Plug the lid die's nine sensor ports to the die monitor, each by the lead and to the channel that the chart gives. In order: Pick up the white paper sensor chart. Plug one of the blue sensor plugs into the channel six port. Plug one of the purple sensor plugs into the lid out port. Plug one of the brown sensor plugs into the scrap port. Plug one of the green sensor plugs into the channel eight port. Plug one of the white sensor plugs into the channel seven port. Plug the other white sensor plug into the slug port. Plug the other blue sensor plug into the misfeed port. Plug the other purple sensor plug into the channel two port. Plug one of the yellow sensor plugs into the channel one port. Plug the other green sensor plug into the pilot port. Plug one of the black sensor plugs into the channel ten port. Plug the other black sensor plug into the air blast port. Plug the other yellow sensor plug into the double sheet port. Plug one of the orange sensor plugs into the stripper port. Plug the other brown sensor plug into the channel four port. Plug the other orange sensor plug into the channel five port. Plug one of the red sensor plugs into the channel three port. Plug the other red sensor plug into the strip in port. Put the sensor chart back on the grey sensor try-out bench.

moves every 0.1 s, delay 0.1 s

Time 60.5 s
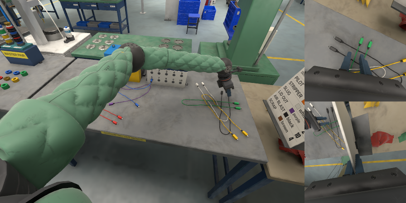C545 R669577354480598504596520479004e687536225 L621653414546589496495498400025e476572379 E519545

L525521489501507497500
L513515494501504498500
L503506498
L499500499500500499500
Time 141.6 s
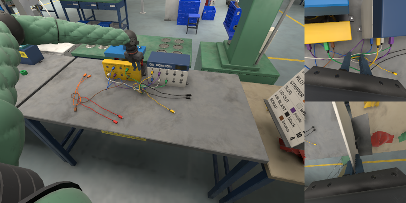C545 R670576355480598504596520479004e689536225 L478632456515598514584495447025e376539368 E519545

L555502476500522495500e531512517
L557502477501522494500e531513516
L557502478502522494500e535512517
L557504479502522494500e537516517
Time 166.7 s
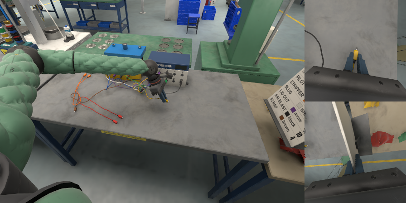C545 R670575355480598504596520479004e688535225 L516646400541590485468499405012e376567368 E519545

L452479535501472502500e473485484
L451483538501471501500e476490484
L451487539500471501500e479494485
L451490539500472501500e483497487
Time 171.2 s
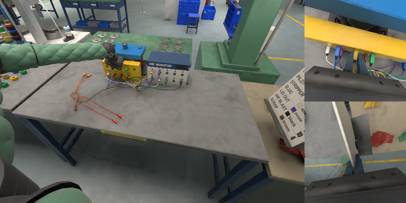C545 R670575354480598504596520479004e689535225 L441641472510587548598500479012e353560352 E519545

L499499496499500500500
hold
hold
hold
hold
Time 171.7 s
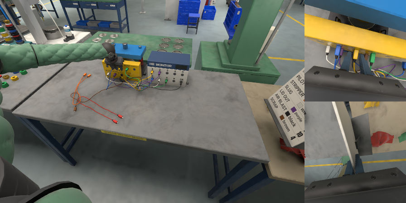C545 R670575354480598504596520479004e689535225 L441641471510587548598500479025e353560352 E519545

L499498500
L497492500
L491484500500501500500
L477478500500502500500e495492496
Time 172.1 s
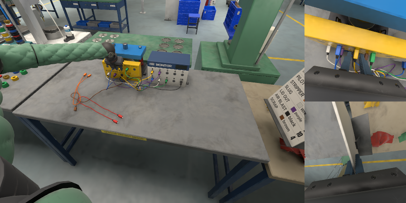C545 R670575355480598504596520479004e689535225 L441640472510587548598500479025e353560352 E519545

L461476502500503500500
L447485505500504500500
L439498507500505500500
L434507510500505500500
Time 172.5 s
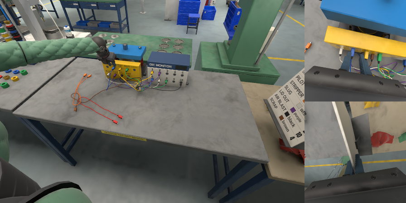C545 R670576355480598505596520479004e689536225 L428633473512587547597500475025e346558346 E519545

L435510512500505499500e492504491
L439513513501505499500e497504497
L440516513501504500500e501508501
L444523513501504501500e506513506
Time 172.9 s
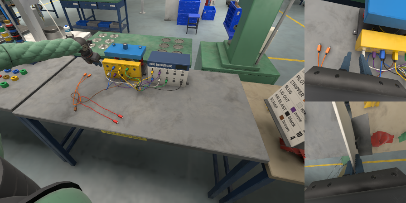C545 R671575355480598504596520479004e689535226 L402637478516587546595499468025e341558340 E519545

L448530512501504500500e510514510
L458537509501504500500
L468539507501503500500
L480533504500502500500
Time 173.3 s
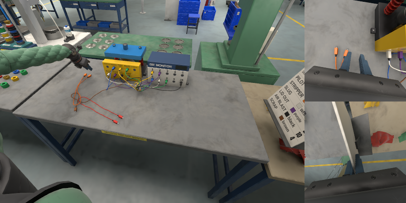C545 R670576355480598504596520479004e690536226 L380650484519587546593500462025e341563340 E519545

L488520502
L495508500
L499501498501500501500
L500497498
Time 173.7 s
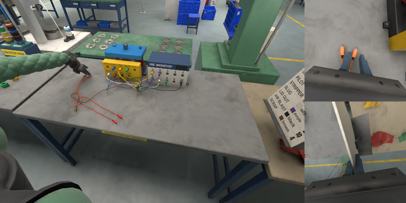C545 R670576355480598504596520479004e690536225 L374661485520587545592499460025e344568342 E519545

hold
hold
hold
L501498498
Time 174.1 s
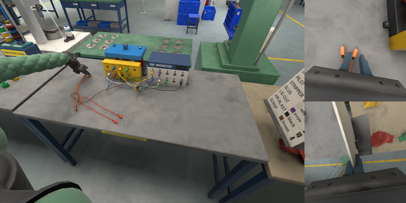C545 R670576355480598504596520479004e689536226 L374660486520587546592500460025e344568342 E519545

L502497498
hold
hold
hold
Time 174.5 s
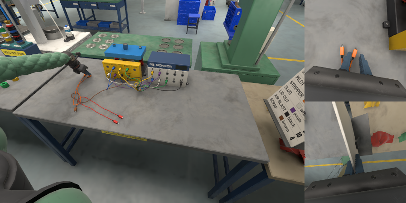C545 R670576355480598504596520479004e690536225 L374660485520587546592500460025e343568342 E519545

L501500501500505500500
L501502504500509499500
L500505504500509499500
L500507502500506500500
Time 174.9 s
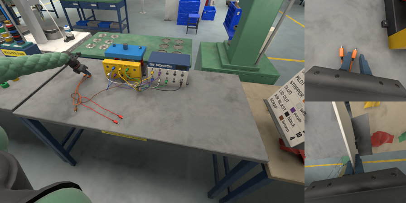C545 R670576355480598504596520479004e689536226 L375661486523587544589500455025e345570343 E519545

L501509500
L500509499501501500500
L500505498
hold
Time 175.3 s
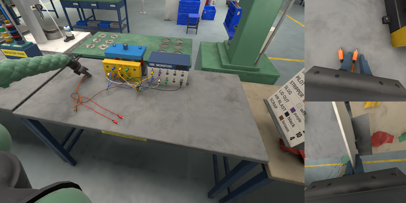C545 R670576355480598504596520479004e689536225 L375666487525587543586500450025e347573344 E519545

hold
L500498499500500500475
L500498499
hold
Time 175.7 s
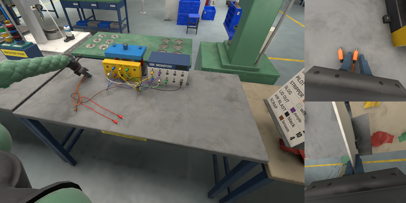C545 R670576355480598504596520479004e689536225 L375666487526586543586499450023e347573344 E519545

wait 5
L500497498
hold
hold
hold
L503491497
L506483494499499501500e503492505
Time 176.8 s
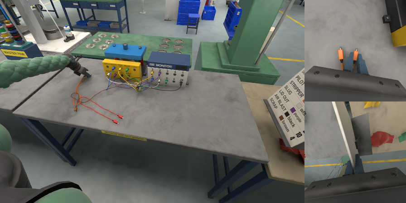C545 R670576355480598504596520479004e689536225 L375666487526586543586499450012e347573344 E519545

L511470490
L518459487498498501500
L525453481498497501500
L534453478498496501500
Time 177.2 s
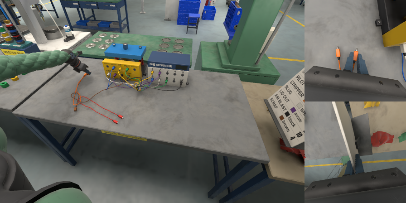C545 R670575355480598504596520479004e690535225 L379656484524587543587500451012e343566341 E519545

L541459475498495501500
L547467474498495501500e499487499
L551474474499495501500e502489503
L554480475499495500500e506492508
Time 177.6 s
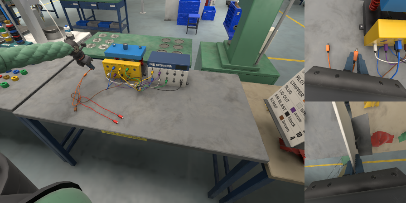C545 R670576355480598504596520479004e690536226 L394640475519589542591501458012e338560336 E519545

L557486475499495500500
L559487477500495500500
L558491480500495500500
L559495482500495500500
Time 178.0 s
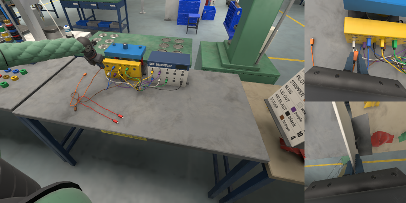C545 R670575355480598504596520479004e689535226 L417633465515589543593501464012e338556338 E519545

L561497484501495500500e527502529
L561498488501496500500e531500532
L562500491501495500500e536503535
L559505495502495500500e538507535
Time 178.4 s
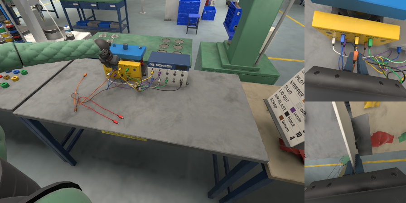C545 R670576355480598505596520479004e689536226 L442633459512589545596501471012e346557346 E519544

L553512503503496499500e540509534
L541518509502497499500
L524517511502498498500
L509515509502499498500
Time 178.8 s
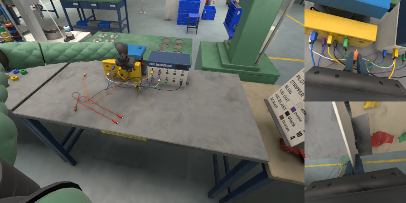C545 R670575355480598505596520479004e689535225 L463637459510587548597502477012e359559357 E519545

L500506504
hold
L499499499
hold
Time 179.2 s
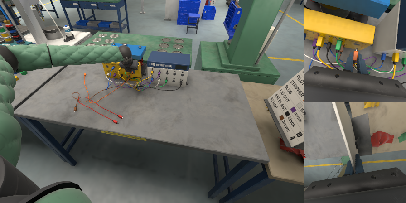C545 R670575354480598505596520479004e689535225 L466641462511586549598500478012e362562359 E519545

L499499500
hold
L498499500
L497499499
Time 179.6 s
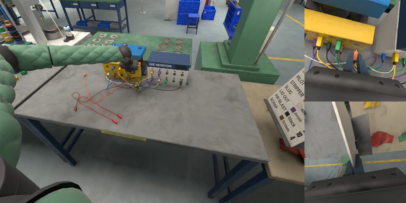C545 R670576355480598504596520479004e689535225 L466641462511586549598500478012e362562359 E519545

L497499499500499500500
hold
hold
L500499503
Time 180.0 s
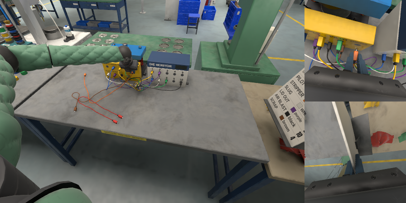C545 R670575355480598504596520479004e689535225 L466641462510586549598500479012e362562359 E519545

L500499506500500499500
L501498508
L501498509
L501498510
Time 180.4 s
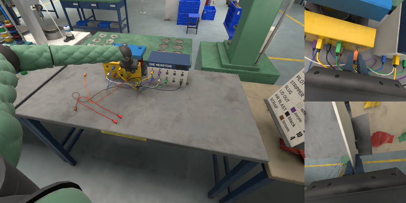C545 R670575355480598504596520479004e689535225 L466641464511587549598500479012e363562360 E519545

L501499511
L500499510
L500499508
hold
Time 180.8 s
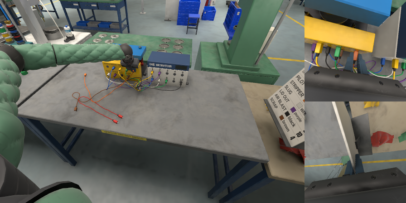C545 R670575355480598504596520479004e689535226 L467641468511587548598500479012e366562363 E519545

hold
L499499501
L498499498e504498503
L498499497e504498503
Le505502503
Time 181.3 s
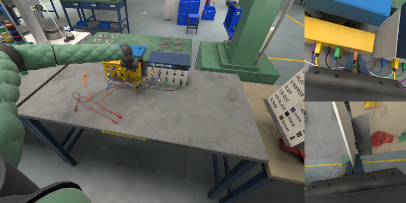C545 R670575355480598504596520479004e689535226 L467641467511587549598500479012e365562362 E519545

hold
hold
L499499498500500500513
hold
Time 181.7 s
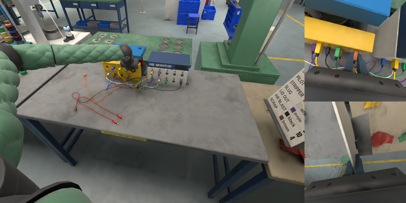C545 R670576354480598504596520479004e689535225 L467641467511586549598500479012e364562361 E519545

hold
hold
L498498498
L496493496499503501500
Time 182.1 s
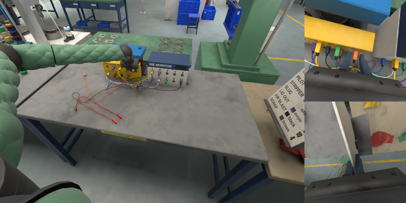C545 R670576355480598504596520479004e689535225 L467641467511586549598500479025e364562361 E519545

L492487492498507503500
L483481484495515507500
L474480475493522510500
L464485469492529512500
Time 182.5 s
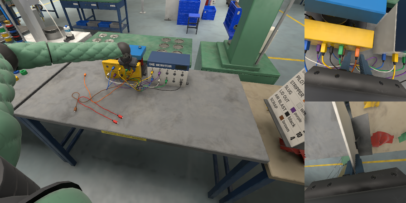C545 R670576354480598504596520479004e689535225 L464638463511588545595504468025e361559359 E519545

Re498499511 L457493465490534513500e478490483
L455501465490536512500e479492482
L455505464489537510500
L455508464489537508500
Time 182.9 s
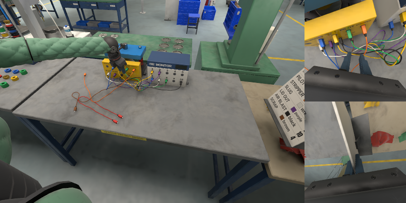C545 R670575355480598504596521479004e689535225 L448633451512595529570513429025e350554350 E519545

L454509463490538506500
L454510464490538504500
L454510463490538502500e485501483
L456509464490538500500
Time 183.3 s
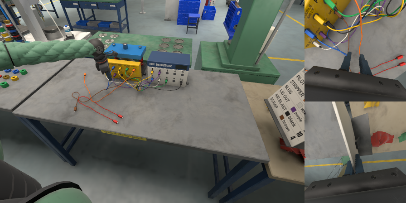C545 R670575355480598504596520479004e689535226 L430638436513599509523505403025e339555339 E519545

L455508463490538498500
L455509464490538497500
L456508464491537495500
L456510464491538493500
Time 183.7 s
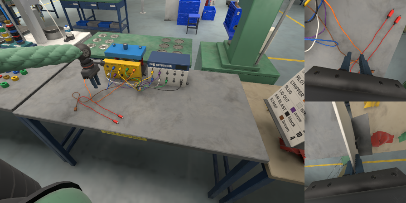C545 R670575355480598504596520479004e689535226 L412642422514598488471492405025e332556329 E519545

L455512464491537491500
L456515466491536489500
L458519467491535487500
L463523472492532487500e500502501
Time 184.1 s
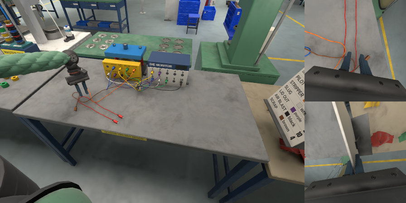C545 R671575355480598504596520479004e689535226 L394647408514594468426489434025e326557320 E519545

Re499503510 L469526477493527488500
L478522485495520491500
L487517490496512494500
L495506496499506497500
